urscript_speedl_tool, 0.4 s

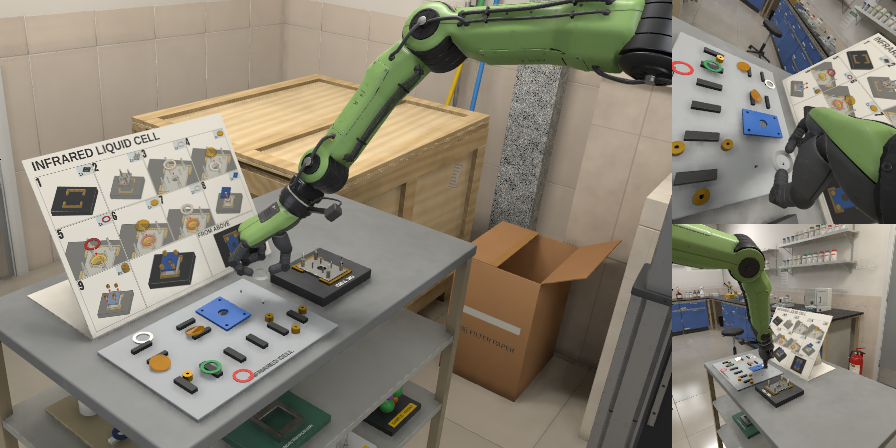R -93 605 1057, -2 100 8, -96 0 -29, 15, tips 17 26 107, 17 67 108, 6 45 64, -10 42 57. Base. Camera 658, 3 42 91, 100 -7 0

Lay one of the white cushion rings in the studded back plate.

speedl(in_tool([-0.008, 0.002, -0.100, 0.00, 0.00, 0.00]), a=5)
rq_move(255)
set_thumb([0.000, 0.000, 0.000])
set_index([0.000, 0.000, 0.000])
set_middle([0.000, 0.003, -0.004])
set_ring([0.000, 0.002, -0.002])
set_base([0.000, 0.000, 0.000])
